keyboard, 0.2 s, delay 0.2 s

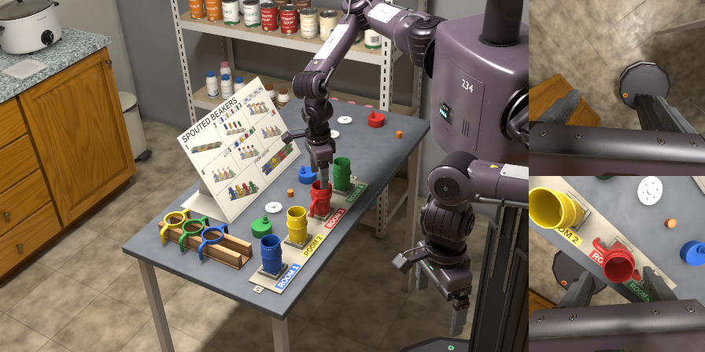R 74 1036 1443, 0 100 0, -25 0 97, 76. L 251 884 800, 0 100 0, -30 0 95, 110. Base. Camera 1183, -5 58 82, 100 8 0

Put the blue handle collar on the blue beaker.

R> a29 f2 s36 q15 L> a2 f1 s1
